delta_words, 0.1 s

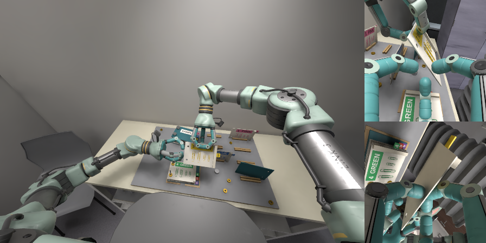R 85 432 310, -10 73 -68, -11 -69 -72, 0, tips 0 -9 132, 5 5 132, -5 5 132. L 7 459 308, 99 1 -15, -11 -65 -75, 22, tips 0 18 132, 17 -9 133, -16 -9 132. Base. Camera 629, 0 67 75, 100 0 0

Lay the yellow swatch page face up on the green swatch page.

R right 0 open 14t500517488i478485472m521486477 L right 14 up 1 near 3 tipaway 0 close 7t500496500i496502500m504502500 B500500500
